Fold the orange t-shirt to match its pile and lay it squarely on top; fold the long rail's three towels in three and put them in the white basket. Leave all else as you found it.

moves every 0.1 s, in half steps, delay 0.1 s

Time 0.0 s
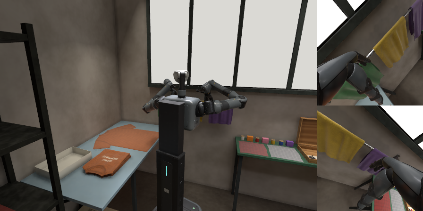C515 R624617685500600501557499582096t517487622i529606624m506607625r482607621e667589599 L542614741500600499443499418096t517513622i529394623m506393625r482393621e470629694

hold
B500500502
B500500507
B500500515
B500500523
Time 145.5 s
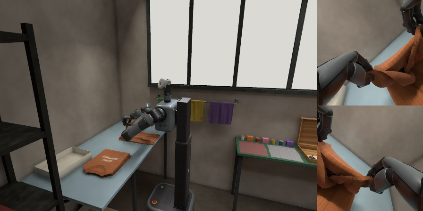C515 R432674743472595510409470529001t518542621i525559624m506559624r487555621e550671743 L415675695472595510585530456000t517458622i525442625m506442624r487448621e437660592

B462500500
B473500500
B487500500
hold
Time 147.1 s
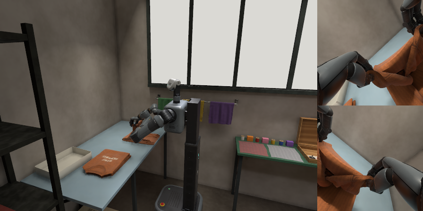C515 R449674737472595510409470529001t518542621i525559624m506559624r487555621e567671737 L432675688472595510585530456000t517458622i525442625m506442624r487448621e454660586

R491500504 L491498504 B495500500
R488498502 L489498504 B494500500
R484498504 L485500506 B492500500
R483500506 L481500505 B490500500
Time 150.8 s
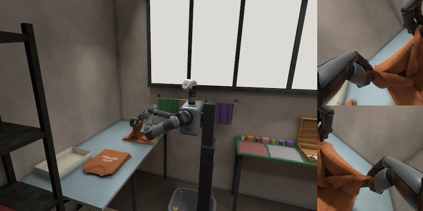C515 R450674736468594512410466528001t518542621i525559624m506559624r487555621e571668727 L433676688468594511583534456000t517458622i525442625m506442624r487448621e483652583

R541512489505500518500 L541512489505500519500
R544516487505500519500 L543516488505500519500
R545518489508500521500 L543518488507500519500
R541520491508500521500 L541520491508500521500e514520480
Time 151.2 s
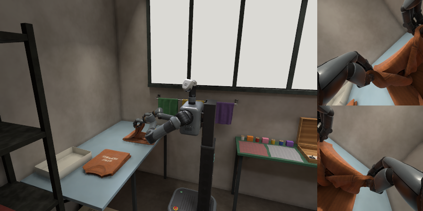C515 R459677734455588516416452526001t518542621i525559624m506559624r487555621e584674723 L442678686455588516578547458000t517458622i525442625m506442624r487448621e486658579

R541522489506500521500 L541522491506500521500e513518482
R539522489506500521500 L539522489505500519500e514520486
R539524489507500519500 L539526489507500519500e517520487
R536528488507500519500 L537528490508500521500
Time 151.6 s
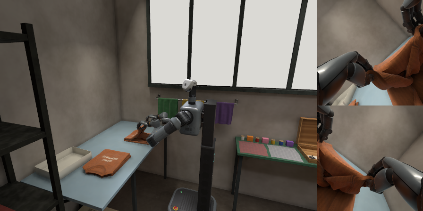C515 R467681732442579520425438523001t518542621i525559624m506559624r487555621e599681712 L450683684442579520569561461000t517458621i525442625m506442624r487448621e489662575

R535532491508500521500 L535532491508500521500
R535536491508500521500 L535534491508498521500
R532534490506500521500 L533536492507498519500
R531536490506500521500 L531536492507500519500
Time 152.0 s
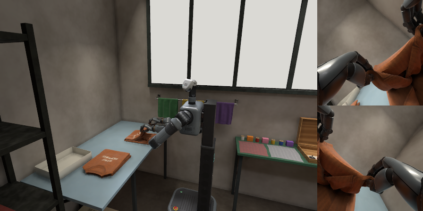C515 R475688730430568525435426519001t518542621i525559624m506559624r487555621e608686693 L458689682430567524559573466000t517458621i525442625m506442624r487448621e493667573

R529536493508500521500 L529534491508500521500
R527534492508500521500 L527534492508500521500
R525534493505500519500r500499500 L526536494507500519500e511512511
R526536494505500519500 L525536493507500519500e512512515
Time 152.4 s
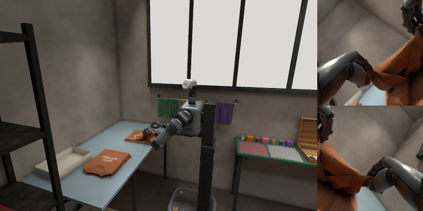C515 R481695728421554528448416514001t518542621i525559624m506559624r487555621e608688672 L464697680421554528547583471000t517458621i525442625m506442624r487448621e497671573

R526534494506500521500e495496464 L525536493508498521500e516514515
R523534493506500521500e497496482 L523536493507500519500
R519530495507500519500e497500493 L519532495506500517500
R516526496506500515500e495502498 L516526496508500514500
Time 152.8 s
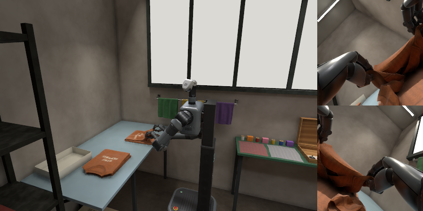C515 R486702727413540530461408510000t518542621i525559624m506559624r487554621e607687663 L469704679414540530534591476000t517457621i525442625m506442624r487448621e500674577

R512522498505500513500e495502504 L512522498507500512500
R508514499504500509500e497502508 L507516497504500509500
R504508499e500500504
Re501500502
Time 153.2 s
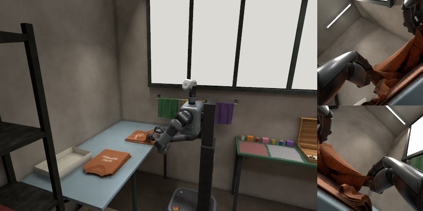C515 R488706726410531532470405507000t518542621i525559624m506559624r487554621e606688663 L471708678411531532526594480000t517457621i525442625m506442624r487448621e503676580

R500500500
hold
hold
R504502499501500502500 L504502499501498502500
R507502497501500504500e507500506 L507504497501498504500
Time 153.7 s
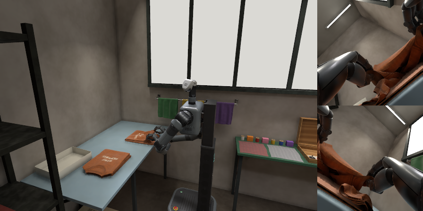C515 R489706726410531532470405506000t518542621i525559624m506559624r487554621e606688663 L472708678410531531526595480000t517457621i525442625m506442624r487448621e504676580

R512504498500500504500e512498508 L511504496502500506500
R515504499500500506500e512498508 L514504497502500506500
R516506496502500506500e512498508 L516506496502500506500
R514504497502500506500e511498506 L515506494502500506500
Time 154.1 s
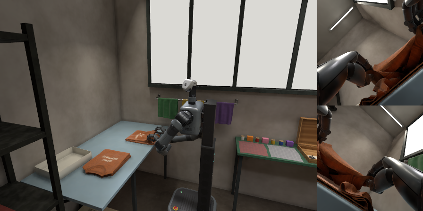C515 R491707726409527532473404506000t518542621i525559624m506559624r487554621e608687665 L474709677409527531522596481000t517457621i525442625m506442624r487448621e505677581

R512502498e509498507 L511504496502500506500
R510502498501500504500e509498507 L507502497
Re505500507
L502500499
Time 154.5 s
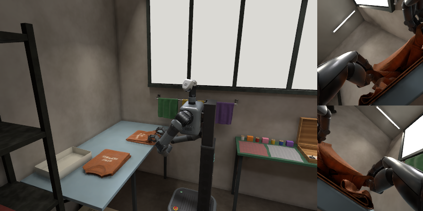C515 R493708725408524532476403505000t518542621i525559624m506559624r487554621e610687666 L476709677408524532519597483000t517457621i525442625m506442624r487448621e506678582

R500500500
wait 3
R500498500t501509497 L500498500i499511496
R500496500t500508497i499492497e507498506 L500496500t501494498i499508497m500503499r500498500
R500494500t500503499i500495498m500498499r500503500e511498511 L500494500t500506501i500499499m500497500r499491500
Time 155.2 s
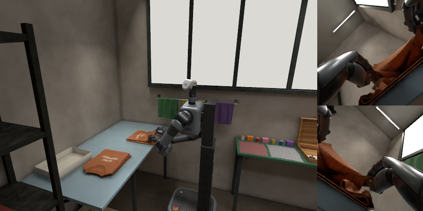C515 R493708725408524532476403505000t518542621i525559624m506559624r487554621e611687666 L476709677408524532519597483000t517457621i525442625m506442624r487448621e506678582

R500492500t499495502i500499500m500501500r499506500e510498509 L500492500t500509502i500498500r499492500
R500492500t499484503i501509501m500509501r499509500e509498507 L500490500t500516502i501491500m500491500r499489500
R500492500t499490502i500504500m500503500e509496507 L500490500t500509502i500496501m500497501r500496500
R500492500t500487501i501509500m500507500r499509500e510496509 L500492500t500509500i501493500m500493500r499493500
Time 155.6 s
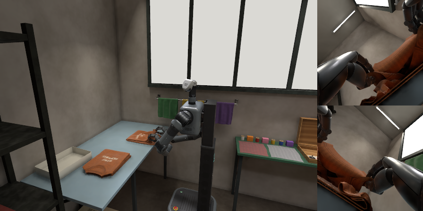C515 R493706725408524532476403505013t517533623i525562625m506564625r486561621e613687668 L476707677408524532519597482015t517469623i525437624m506436624r486437621e506677581

R500494500t500488500i501510500m500509500r499511500e509498507 L500494500t500510500i501491500m500491500r499490500
R500496500501500497500t500489500i501511500m500511500r499511500e506500504 Lt500510500i501489500m500490500r499489500
Re503500501 Lm500493500
R499500498500500500500m500503500 Li500497500
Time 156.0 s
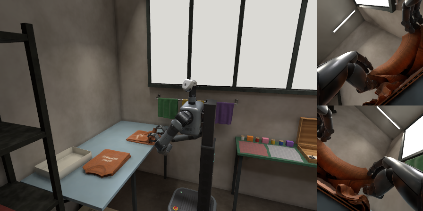C515 R493705725409525532476403505037t517520624i526574624m506573624r485573621e614686670 L476706677408524532519597482036t517479624i526427625m506427625r485427621e505677581

hold
hold
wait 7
R508492499499500496500t500496500i500504500m500504500r500505500 L507494497499500496500t500504500i500496500m500496500r500496500
R516484496499500492500t500497500i500502500m500503500r500503500e530486499 L516486496497500493500t500502500i500498500m500498500r500498500
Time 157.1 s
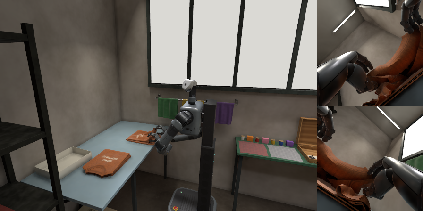C515 R493705725408524532476403505040t517518624i526575624m506575624r485575621e614686670 L476706677408524532519597483040t517481624i526425625m506425625r485425621e505677581

R521478492498500488500t500492500i501507500m500508500r499508500e542482503 L519480495496500489500t500507500i501493500m500493500r499493500
R520474490496500484500t500498500i500502500m500502500r500502500e545480500 L519478495494500485500t500502500i500498500m500498500r500498500
R512474491495500482500t500494500i501506500m500506500r499506500 L514480497491502482500t500506500i501494500m500494500r499494500
R504478494497498480500t500498500i500502500m500501500r500501500 L504484500490502480500t500502500i500499500m500499500r500499500
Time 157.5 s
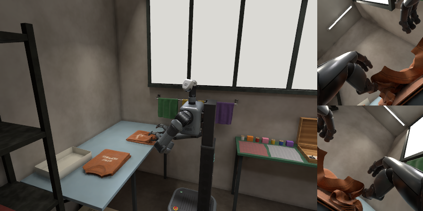C515 R497701724411533531467406507052t517513624i527581624m506581624r484581621e622683670 L480703676411533531528594479050t517486624i527420625m506420625r484420621e504677577

R499482496496498478500t500493500i501507500m500507500r499507500 L499486503492500479500t500507500i501493500m500493500r499493500
R497484499494500479500t500498500i500501500m500502500r500501500 L497488503493500481500t500502500i500498500m500498500r500498500
R497484499494500479500t500494500i501506500m500507500r499506500 L496488506493502481500t500507500i501493500m500493500r499493500
R495486498494498479500t500498500i500502500m500502500r500502500 L493490505490502480500t500502500i500498500m500498500r500498500
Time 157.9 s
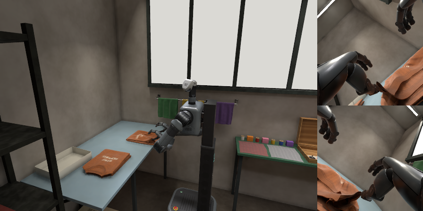C515 R497697723417548529452413510061t516508624i527586624m506586625r484586621e626681668 L481700676417548529541587473060t517491624i527415625m506415625r484415621e503676573

R494488496494498479500t500493500i501507500m500507500r499507500 L493492505490500480500t500507500i501493500m500493500r499493500
R495488498494498479500t500498500i500502500m500502500r500502500 L494492507492500479500t500503500i500498500m500497500r500497500
R493492498494498479500t500493500i501507500m500507500r499507500 L494494507492502479500t500508500i501493500m500492500r499493500e493494498
R491496499497500480500t500489500i501510500m500510500r499510500 L491496505492500479500t500511500i501489500m500489500r499489500
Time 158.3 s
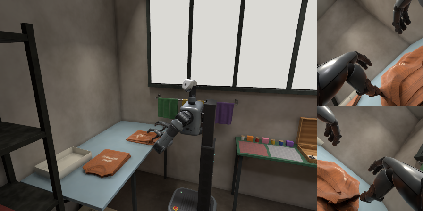C515 R496695722426563525438422513071t516503624i528591625m506591625r483591621e627680670 L480699677426563526554577467071t517497624i528410625m506409625r483409621e502675571

R489498500494500479500t501485498i501514499m500515500r499515500 L488498507492500479500t500515498i501488500m500485500r499486500
R485498501494498479500i501510499 L486500509492500479500r499489500
R484500504494498479500i501505499r499507500 L485500510493500481500i501495499
R482502505492500479500r500502500 L483500511494500479500
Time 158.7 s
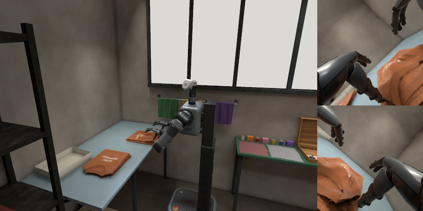C515 R494695722438575522426434516096t517490623i529605624m506605625r482605621e624682675 L477699679437575522565566462096t516511622i529397625m506395625r482395622e501675572

R482502503494500479500t500499500m500501500 L484502508494500479500m500499500
R484502502494498479500 L488504507492500479500
R488506502495498481500 L491506505492500479500e495494508
R493512503495500482500 L493510505495500481500e494494507
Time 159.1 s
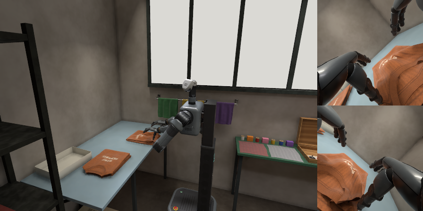C515 R491696722451585517417448518096t517487622i529606623m506607625r482607621e618684683 L474700681450585517575552458096t516513622i529394623m506393625r482393622e501674573

R494518502494500483500 L494516502495500482500
R496524500495500487500 L497522499494500483500
R497524499496500491500 L497522499495500487500
R500520500497500493500 L498518501496500491500
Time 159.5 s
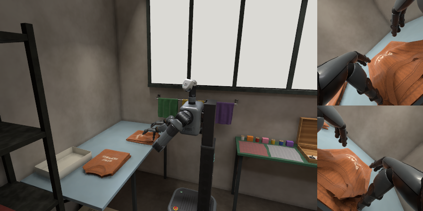C515 R490700723461591514411459520096t517487622i529606623m506607625r482607621e614685688 L474704681463592513581539456096t516513622i529394623m506393625r482393622e501674574

R500510500 L500510500498500494500
R500504500
hold
hold
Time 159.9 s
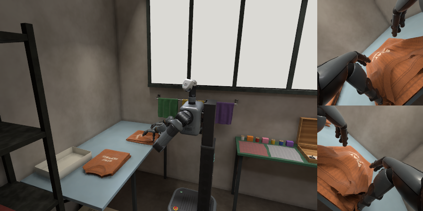C515 R490703723464593512410462521096t517487622i529606623m506607625r482607621e613685689 L474706681468594511583534456096t516513622i529394623m506393625r482393622e501674574

R507500497 L507502495
R513500495 L514504492503498501500
R520500490498500501500 L523504487
R525502488t500501500m500499500r500499500 L528506483503498503500t501499500m500501500
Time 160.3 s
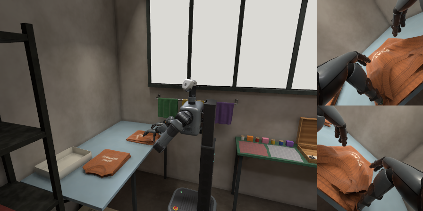C515 R492703722464593512410462521096t517487622i529606623m506607625r482607621e615685688 L476707680467594512583535457096t516513622i529394623m506393625r482393622e502675574

R527506487499498503500 L531510482505498502500
R529512487497498503500t499500500i500499501m500500499r500499500 L534514483505498502500i500502501m500500499r500501500e513508482
R528520489497500503500t500501500m500499500r500499500 L531522486508498503500i500501501m500501500e511508485
R522526491498500507500t500502501i500498501m500498500r500498500 L524530489509496507500t500499501i500502501m500502500r500502500
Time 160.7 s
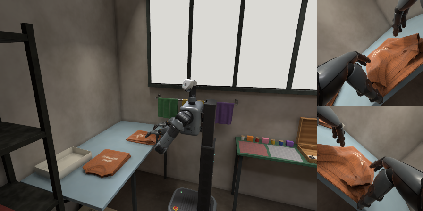C515 R498705719463592510410461521096t517488622i529606624m506606624r482606621e621682685 L483709676465592515583538459096t517512622i529395624m506394624r482394622e505677570

R514534492499500509500 L514534492505496509500
R509538495502500510500i500499500m500498500 L509534496504498509500t500498501i500501500m500502500r500502499
R506540498501500508500i500499500r500499500 L504532499503500507500
R504536499500500506500t500501500m500499500 L502528499504500505500m500501500
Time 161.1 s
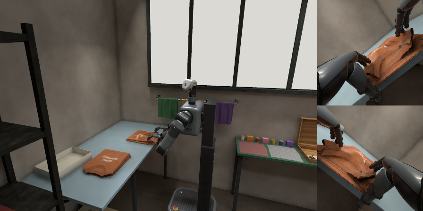C515 R501713718456589511413455521096t517490623i529603625m506604624r482604621e626681679 L486717675459589518581545463096t517511623i529397625m506396625r482396621e508679568

R502528499502500506500 L502522499504498505500m500501500
R500520500501500504500 L502516499
L500508500
R500502500
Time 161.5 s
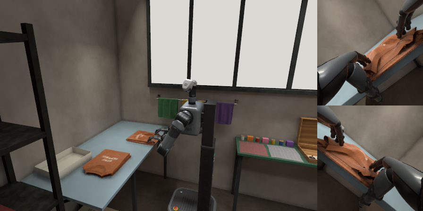C515 R501718718453588511415452520096t517491623i529602624m506604624r482603621e627680677 L486721675456588520580548464096t517510623i529397624m506397624r482397621e510680568

hold
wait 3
R500502500 L500502500
L500504500
R500504500 L502506499
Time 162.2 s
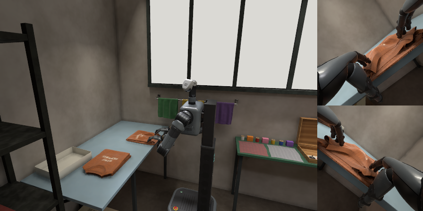C515 R501719718453588511415452520096t517491623i529602624m506604624r482603621e627680677 L486721675456588520580548464096t517510623i529397624m506397624r482397621e510680568

hold
R500504500 L500504500
L500504500
R500502500 L500504500
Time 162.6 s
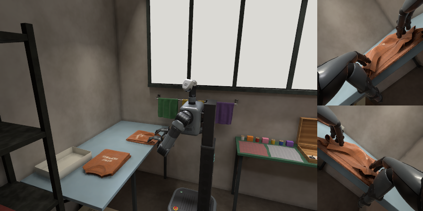C515 R501719718453588511415452520096t517491623i529602624m506604624r482603621e627680677 L486722675456588520580548464096t517510623i529397624m506397624r482397621e510681568

R500504500m500499500 L500504500
L500504500i500501500
R500504500 L500504500
L500504500
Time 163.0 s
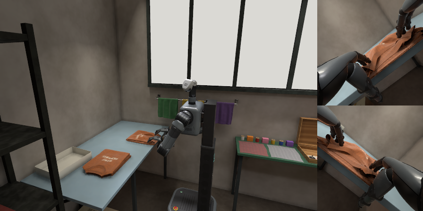C515 R501720718453588511415452520096t517491623i529602624m506603624r482603621e627680677 L486723675456588520580548464096t517510623i529397624m506397624r482397621e510681568

R500504500 L500504500
L500504500i500502500
R500504500 L498504501i500504501m500501500
L498504501i499505501
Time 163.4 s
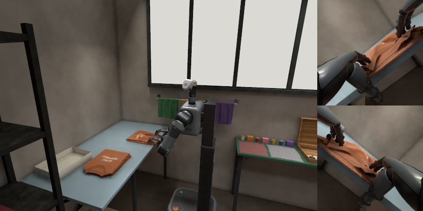C515 R501721718453588511415452520096t517491623i529603624m506603624r482603621e627681677 L486724675456588520580548464096t517510623i529398624m506397624r482397621e510681569

Li499506502
L500502500i499507502
Rm500499501 Li499508502
Li499509502
Rm500498501 Li499509502
Li499509502
hold
L502504499i499508501
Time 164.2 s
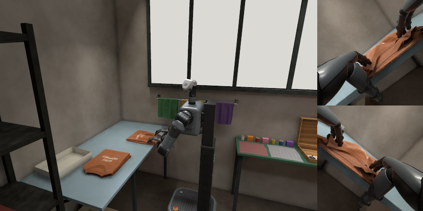C515 R501721718453588511415452520095t517491623i529603624m506603625r482603621e627681677 L486724675456587520580549465093t517510623i528404626m506397624r482397621e510681569

Li499508501
hold
Rm500499499
hold
hold
hold
hold
Li499508501
hold
Rm500499501
hold
hold
hold
hold
hold
hold
hold
hold
hold
hold
hold
hold
Rm500499500
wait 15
Rm500500499
hold
hold
R500504500t500502501i500498501m500497501r500498500 Lt499498501i499509502m500502500r500502500
R500506500t500505501i500496501m500495501 L502508499498500501500t499495501i500502501m500503500r500504500
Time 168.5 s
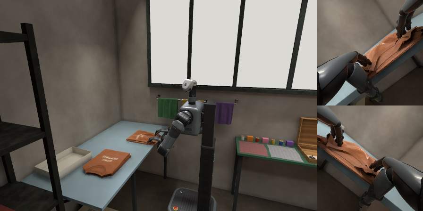C515 R501721718453588511415452520095t517491623i529603624m506603624r482603621e627681677 L486724675455587520580549465092t517509623i528405626m506398624r482397621e510681569

R501506502501498502500t500506501i500497501m500497501r501493500 L504508499t500496501i500498499m500501500r501507500
R503504501500498504500t500510502i500495501m500496501 L506508498499500503500t500492502i500500499m500501501
R504504500498500507500t500503499i500497499m500495500r500497500 L506506498501500504500t500498500i500495499m500505500r500504500
R506504498501500508500t500502499r500496500 L506504498502500506500t500497499m500505500r500505500
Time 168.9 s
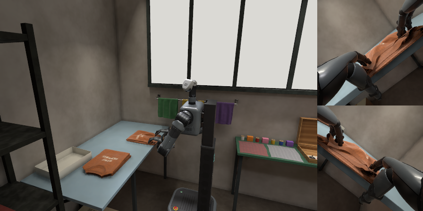C515 R501722718451586511416450520085t517499625i528598626m506601625r483597621e627680678 L487724675453586521578551465087t517503625i528401625m506398625r483404621e511681569

R506502498501498508500t500500499i500498499m500495500r500496500 L506504498502500506500t500500499
R506502500499498509500t500504500i500495500m500494500r500496500 L506502498503500507500t500499499m500505500r500505500
R508502499500500511500i499494500r500496500 L506500500503498507500t500496500m500505500
R507502497502500510500t499505500i499494500m500494500r500495500 L508502499503498507500i500499500m500508500r500505500
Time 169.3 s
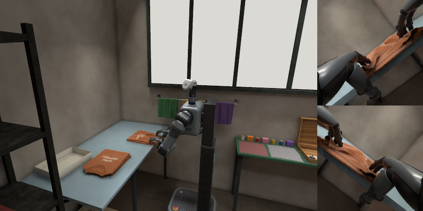C515 R502722718445583511420444519078t517501624i528594625m506597624r483593621e629679678 L488724674448583522576556466085t517501624i529398625m506403624r483409621e511681569

R507502497501498508500t499504500i499495500m500494500 L507502497503500507500t500495500m500505500
R506502498499498509500t500504500i499494500r500496500 L505502496503500507500t500496500m500505500r500504500
R504502499499498509500t500503500m500495500r500497500 L504502499503498507500t500496500m500505500
R504502500499498509500t500504500i500496500m500495500r500496500 L504502499504498509500t500496500m500505500r500503500
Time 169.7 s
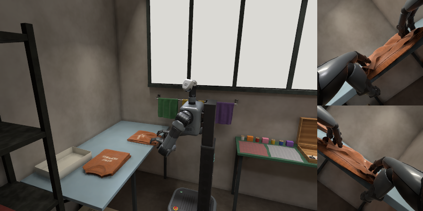C515 R504722717439578511424438518067t517506624i527588625m506592624r484588621e631677678 L489724674443579524572561468077t517496624i529397625m506407624r484413621e512682569

R506502500501498508500m500495500 L506502498504500509500t500496500m500505500
R506502498501500508500t500503500i500497500m500495500r500497500 L506500498504500509500t500496500m500505500r500503500
R504502499501500508500t500502500i500497500m500495500 L504500499503500507500t500497500m500505500
R504502499499498509500t500503500i500496500m500495500r500497500 L504502499505500507500t500497500m500505500r500503500
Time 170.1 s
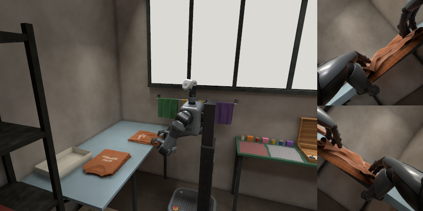C515 R505722717433574510428433517061t517509624i527585625m506588624r484584621e633676679 L490724673438574526568567471071t517492624i529397625m506411624r484416621e513683570

R504502500500498511500m500495500 L504502500505498509500t500497500m500505500
R504502500502498510500t500503500i500496500m500495500r500497500 L504502500504498509500t500497500m500505500r500503500
R506502498501498508500m500495500 L506502498504500509500t500497500m500505500
R506502498501498508500t500503500i500497500m500495500r500497500 L503502497503500507500t500497500m500505500r500503500
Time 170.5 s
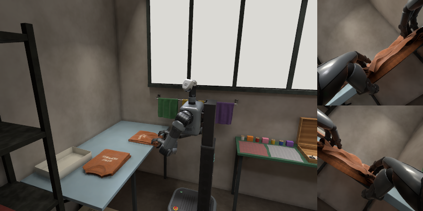C515 R505722717428568510433427515054t517512624i527581625m506584625r484581621e633676681 L490725673433569527563573473066t517489624i529397625m506415625r484419621e514683571

R504502499501500508500m500495500r500498500 L504502499503500507500m500505500
R502502499498500507500t500503500i500498500m500499500r500496500 L504502499503500507500t499497500m500505500
R502502499500498504500t500509499i500494500m500497500r500496500 L502500499502498506500t500498500i500503501m500501500r499492500
R502502499500498504500t500499500i500499500m500499500r500499500 L502500499501498504500t500491499i499508502m500503499r499492500
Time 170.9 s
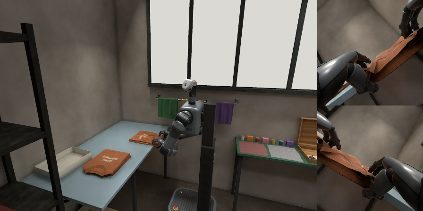C515 R506722716424564509437423515049t517515624i526579625m506582625r485578621e634675682 L491725673429564529559577475061t517486624i529397625m506418625r485421621e515683572

Rt500506499i500496499m500496499r500497500 Lt501485498i499512503m500505499r499494500
R500500500t500497500i500501500m500496500r500502500 Lt501484497i499511501m500507498r500499500
Rt500498500m500495499 Lt501488497i500508500m500507499r500502500
Rm500495500 Lt500492498i500506499m500507499r500504500
